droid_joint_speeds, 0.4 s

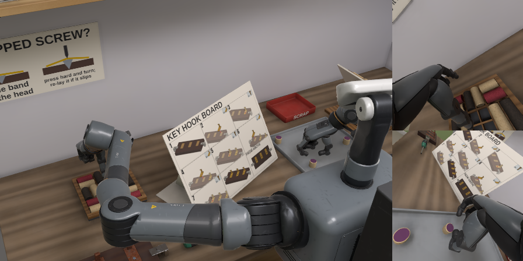R joints 6 97 -15 131 103 -44 -24, 453 -258 813, 0 0 -100, 53 85 0, 19, tips 18 22 108, 26 71 109, 6 44 75, -13 40 67. L joints 51 77 -55 87 65 -52 41, 683 435 838, 0 -1 -100, -98 -18 0, 70, tips 17 12 122, 29 -105 124, 6 -44 75, -13 -40 67. Torso joints 518. Base. Camera -441 627 1793, 72 -35 -60, -43 -90 1

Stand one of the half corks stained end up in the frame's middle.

[-0.03, -0.11, -0.14, -0.02, -0.18, 0.06, -0.01, 0.85, 0.000, 0.011, 0.000, 0.000, -0.009, 0.000, 0.000, 0.000, 0.000, 0.000, 0.000, 0.000, 0.02, 0.01, 0.01, 0.00, 0.02, -0.02, -0.01, 0.63, 0.000, -0.048, -0.030, -0.004, 0.046, -0.026, 0.000, 0.000, 0.000, 0.000, 0.000, 0.000, 0.000, 0.000, 0.000, 0.000]
